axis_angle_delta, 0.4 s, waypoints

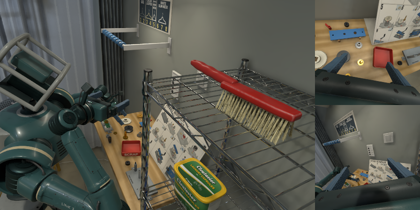R 325 -84 499, 63 77 -7, 77 -63 0, 110. L 380 349 148, 58 -20 -79, -20 -98 10, 110. Base. Camera 332 -787 850, 19 86 -47, 98 -19 5

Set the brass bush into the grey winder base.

right position: 0.0 0.0 0.0
left position: -4.2 6.3 -5.1; rotation: 0.47 0.65 0.60 14.2
base: 0.0 0.0 0.0
